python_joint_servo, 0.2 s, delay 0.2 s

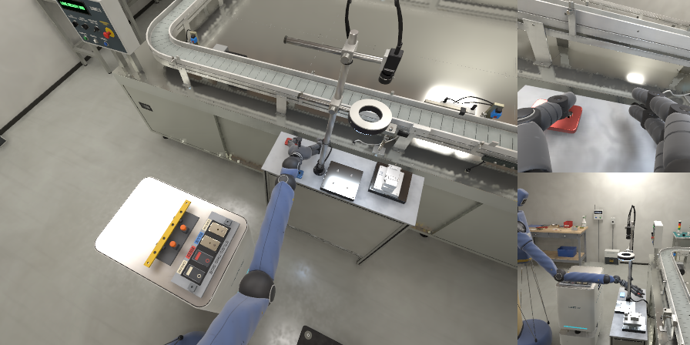R joints 41 15 -4 49 4 -28 97, 1196 -533 12, 85 -27 -44, -24 -96 13, 86, tips 0 -55 177, 15 53 178, -15 53 178. Torso joints 852. Base. Camera 362 -465 1111, 49 12 -86, 13 -99 -7
arm.servo_j([0.712, 0.266, -0.067, 0.852, 0.062, -0.482, 1.699])
arm.gripper.move(0.086)
arm.move_thumb(0.000, -0.055, 0.177)
arm.move_index(0.015, 0.053, 0.178)
arm.move_middle(-0.015, 0.053, 0.178)
torso.move(0.852)
base.move(0.000, 0.000, 0.000)

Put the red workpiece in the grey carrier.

arm.servo_j([0.735, 0.229, -0.085, 0.829, 0.105, -0.482, 1.680])
